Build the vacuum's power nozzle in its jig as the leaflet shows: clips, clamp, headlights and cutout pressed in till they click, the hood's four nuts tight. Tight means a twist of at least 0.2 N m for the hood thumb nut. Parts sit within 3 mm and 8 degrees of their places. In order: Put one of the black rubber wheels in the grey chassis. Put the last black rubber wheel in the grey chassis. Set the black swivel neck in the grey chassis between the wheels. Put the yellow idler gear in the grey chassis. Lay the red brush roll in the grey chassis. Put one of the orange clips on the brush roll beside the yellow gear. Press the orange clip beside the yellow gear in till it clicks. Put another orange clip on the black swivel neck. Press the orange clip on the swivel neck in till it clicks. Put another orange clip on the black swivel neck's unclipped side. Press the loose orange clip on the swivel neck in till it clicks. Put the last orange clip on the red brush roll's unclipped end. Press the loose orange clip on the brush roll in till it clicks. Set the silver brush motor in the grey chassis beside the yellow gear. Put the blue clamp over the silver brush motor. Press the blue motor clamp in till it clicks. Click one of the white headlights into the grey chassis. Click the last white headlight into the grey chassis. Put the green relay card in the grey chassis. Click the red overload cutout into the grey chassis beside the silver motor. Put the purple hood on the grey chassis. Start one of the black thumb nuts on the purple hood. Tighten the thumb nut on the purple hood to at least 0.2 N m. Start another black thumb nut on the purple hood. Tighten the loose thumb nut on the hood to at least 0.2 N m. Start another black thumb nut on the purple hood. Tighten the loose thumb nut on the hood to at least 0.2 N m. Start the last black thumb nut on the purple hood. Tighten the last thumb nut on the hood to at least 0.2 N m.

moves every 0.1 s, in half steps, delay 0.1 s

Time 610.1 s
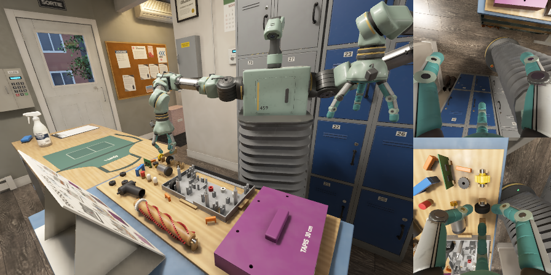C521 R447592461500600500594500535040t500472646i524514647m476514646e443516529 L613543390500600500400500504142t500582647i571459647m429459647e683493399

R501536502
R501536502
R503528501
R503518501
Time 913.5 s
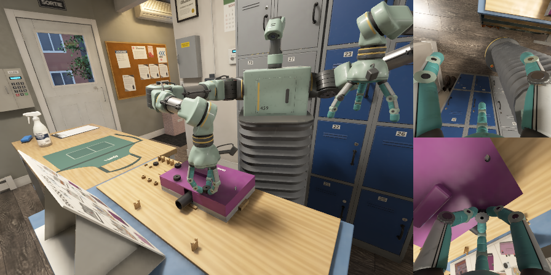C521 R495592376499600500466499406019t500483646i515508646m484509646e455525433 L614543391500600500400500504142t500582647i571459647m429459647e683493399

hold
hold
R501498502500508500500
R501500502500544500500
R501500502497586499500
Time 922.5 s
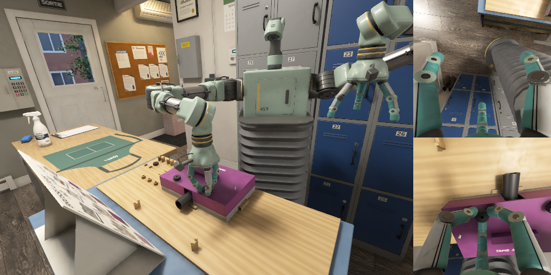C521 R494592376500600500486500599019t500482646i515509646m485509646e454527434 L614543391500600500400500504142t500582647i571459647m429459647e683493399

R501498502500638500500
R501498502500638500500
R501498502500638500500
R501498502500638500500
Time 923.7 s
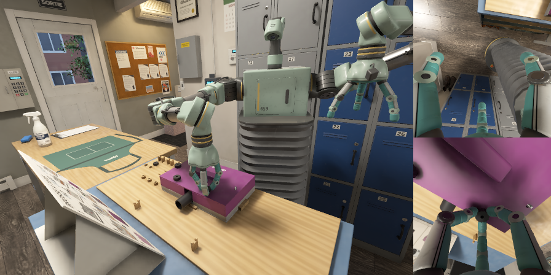C521 R494592376500600500578500437019t500482646i515509646m485509646e455541434 L614543391500600500400500504142t500582647i571459647m429459647e683493399

Rt500499500i501500500m499500500
R499496503500498500500t500498500i502501500m498501500
R501494502500456500500t500497500i502502500m497501500
R501494502500416500500t500496500i503502500m496502500
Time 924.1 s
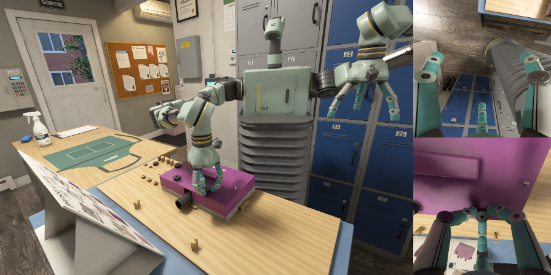C521 R494592376500600500546500411023t500480647i517509646m484510646e456544434 L614543390500600500400500504142t500582647i571459647m429459647e683493399

R499496503500386500500t500495500i505503500m495503500
R499498503498368501500
R499498503500362500500
R501496502500360500500
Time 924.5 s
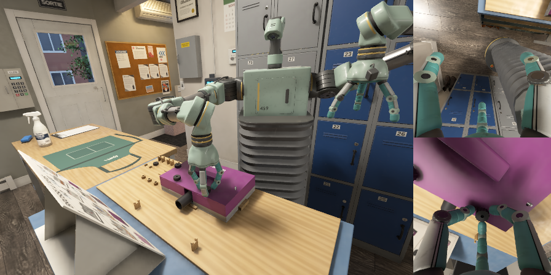C521 R494591376500600500587500451033t500475647i521512646m479512646e455539434 L614543390500600500400500504142t500582647i571459647m429459647e683493399

R501496502500360500500t500499500
R501498502500360500500
R502498504500360500500
R501496502500360500500
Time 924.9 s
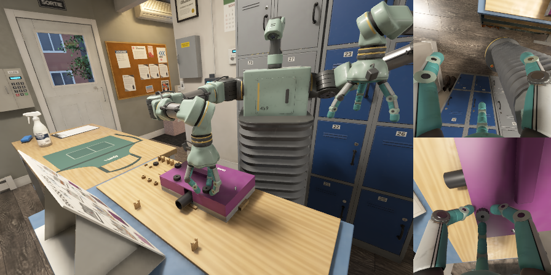C521 R494591376500600500596500529036t500474647i523513646m478513646e454534434 L614543390500600500400500504142t500582647i571459647m429459647e683493399

R501496502500360500500
R499496503500360500500
R499498503500360500500
R502498504500360500500
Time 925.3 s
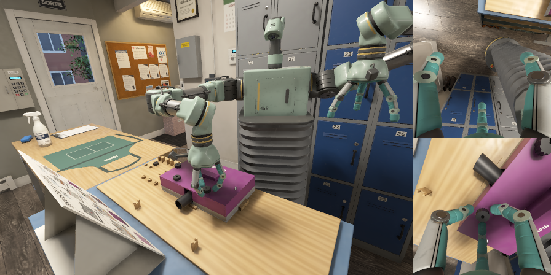C521 R494591376500600500544500590036t500474647i523513646m478513646e454529433 L614543390500600500400500504142t500582647i571459647m429459647e683493399

R501498502500360500500
R501498502500360500500
R499498503500360500500
R501496502499360498500
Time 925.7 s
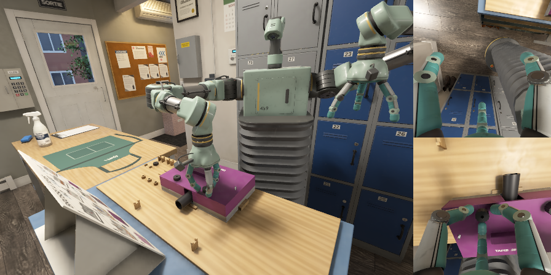C521 R494591376499600500465500594036t500474647i523513646m478513646e455524433 L614543391500600500400500504142t500582647i571459647m429459647e683493399

R501496502499360498500
R501496502500360500500
R499498503500360500500
R499498503500360500500
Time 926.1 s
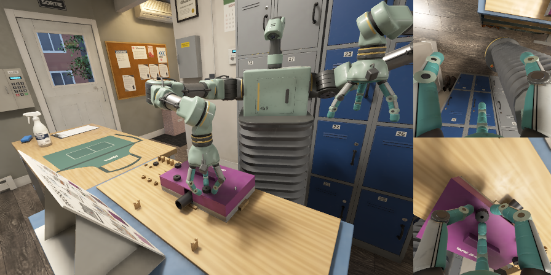C521 R494591376500600500408500539036t500474647i523513646m478513646e455521433 L614543391500600500400500504142t500582647i571459647m429459647e683493399

R500498504500360500500
R501498502500360500500
R501496502500360500500
R501498502500360500500
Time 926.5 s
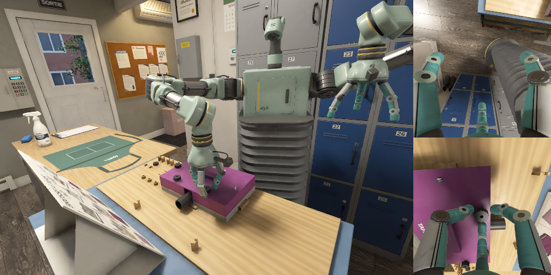C521 R494591376500600500409500459036t500474647i523513646m478513646e456517433 L614543390500600500400500504142t500582647i571459647m429459647e683493399

R499496503500360500500
R501498502500360500500
R500498504500368500500
R501496502500406500500
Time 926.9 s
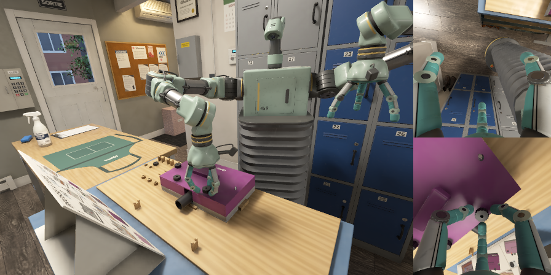C521 R494591376500600500467500406036t500474647i523513646m478513646e456514433 L614543390500600500400500504142t500582647i571459647m429459647e683493399

R499496503500448500500
R501496502
hold
hold
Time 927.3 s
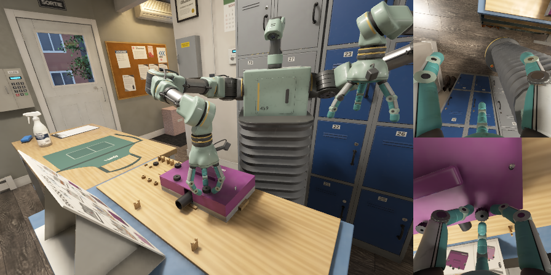C521 R494591376500600500509500400036t500474647i523513646m478513646e457513433 L614543390500600500400500504142t500582647i571459647m429459647e683493399

hold
hold
R499500503
hold
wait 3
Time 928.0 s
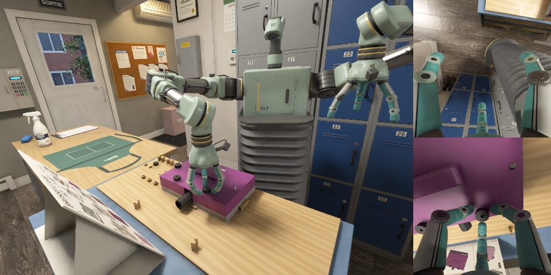C521 R494591376500600500509500400036t500474647i523513646m478513646e457513433 L614543390500600500400500504142t500582647i571459647m429459647e683493399

Rt500506500i496498500m503498500
R501498502500504500500
R501498502500524500500i496498500m503498500
R501498502500550500500t500506500i496498500m504498500
R501498502500586500500t500506500i496498500m503498500
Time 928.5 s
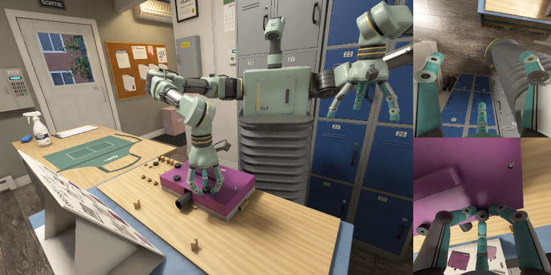C521 R494592376500600500502500400027t500479647i519511646m481511646e457513433 L614543391500600500400500504142t500582647i571459647m429459647e683493399

R501498502500614500500t500501499i496498500m503498500
R501498502500632500500t500500499i500501500m504498500
R500498500500638500500
R501498502500640500500t500502499i498499499m500499500
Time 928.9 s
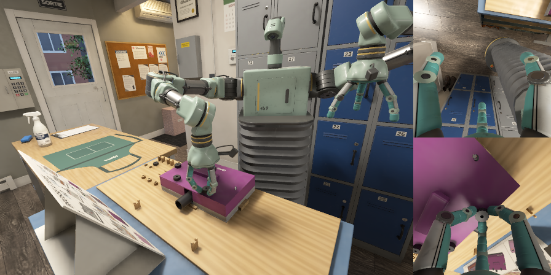C521 R494592376500600500442500419024t500480647i517510647m484510647e456515433 L614543391500600500400500504142t500582647i571459647m429459647e683493399

R501498502500640500500t500508497i492495497m505496497
R501498502498640501500t500513495i486491493m511492493
R501498502498640501500t500515493i484490491m515490491
R499498503498640501500m515490491
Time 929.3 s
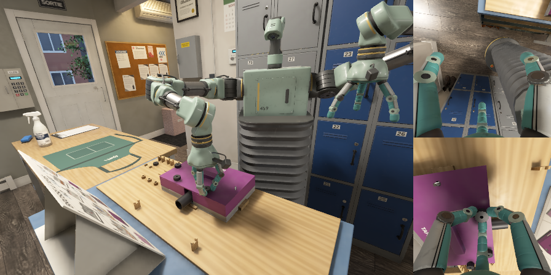C521 R494592376500600500401500487020t500481647i515509646m485510646e456518433 L614543391500600500400500504142t500582647i571459647m429459647e683493399

R501498502500640500500
R501498502500640500500t500513494e497532499
R501496502500640500500m514490491
R501496502500640500500
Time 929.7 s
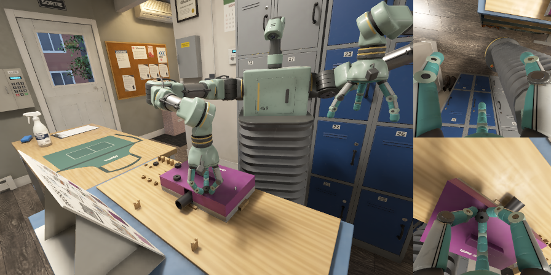C521 R494592376500600500422500563020t500482646i514509646m485510646e455522433 L614543391500600500400500504142t500582647i571459647m429459647e683493399

R501498502500640500500
R500498500500642500500
R500498500500642500500
R500496500500640500500
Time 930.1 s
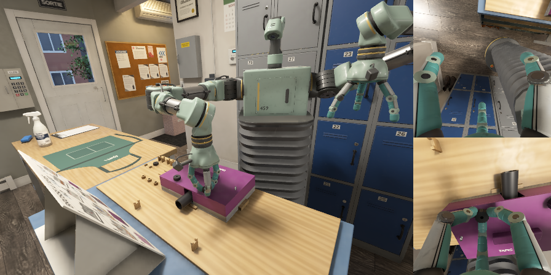C521 R494592376500600500493500600020t500482646i514509646m485510646e454527434 L614543391500600500400500504142t500582647i571459647m429459647e683492399

R500496500500640500500
R500496500500640500500m514488491
R500498500500640500500
R498498501501640502500
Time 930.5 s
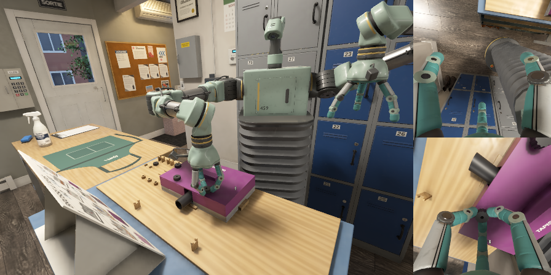C521 R494592376500600500568500574020t500482646i515510646m485510646e454531434 L614543391500600500400500504142t500582647i571459647m429459647e683493399

R498498501501640502500
R498498501501640502500
R498496501498640501500
R498498501498640501500
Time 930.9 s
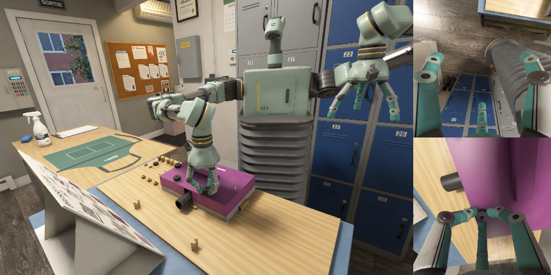C521 R494592376500600501600500502020t500482646i515510646m485509646e454536434 L614543390500600500400500504142t500582647i571459647m429459647e683493399

R498498501498640501500
R498498501500642500500
R498498501500634500500t500509496i489492494m510491494
R498498501500598500500t500503498i496497498m504497498
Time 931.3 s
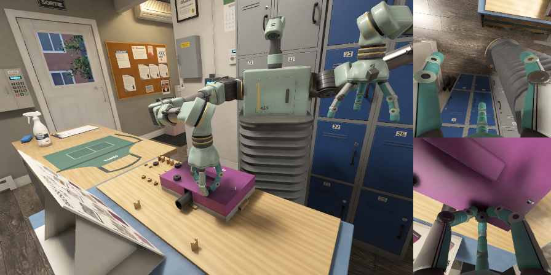C521 R494592376500600500570500428020t500482646i515509646m485509646e455541434 L614543391500600500400500504142t500582647i571459647m429459647e683493399

Rt500499500i500501500m499500500
R499496503500498500500t500498500i501502500m498501500
R499494503500458500500t500497500i502502500m496502500
R499494503500416500500t500496500i503502500m496502500
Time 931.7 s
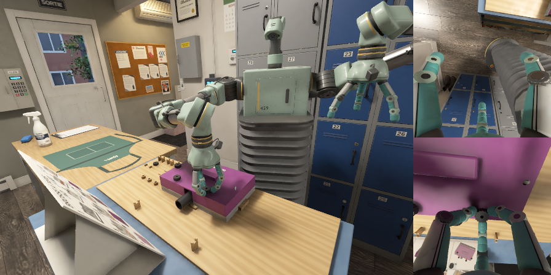C521 R494592376500600500547500412024t500480647i517511646m484510646e456544434 L614543390500600500400500504142t500582647i571459647m429459647e683492399

R499496503500386500500t500495500i505503500m495502501
R499498503500368500500i504502500
R502498504500362500500i503501500
R502496504500360500500m498501500
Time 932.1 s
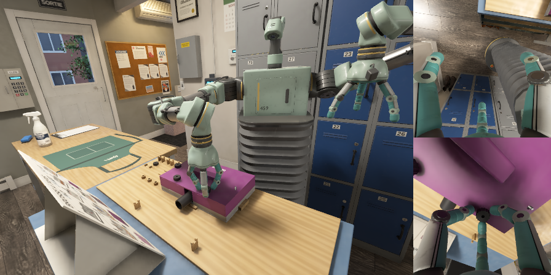C521 R494592376500600500590500457034t500475647i521513646m479512647e455539434 L614543390500600500400500504142t500582647i571459647m429459647e683492399

R502496504500360500500
R501498502500360500500
R501498502500360500500
R501498502500360500500
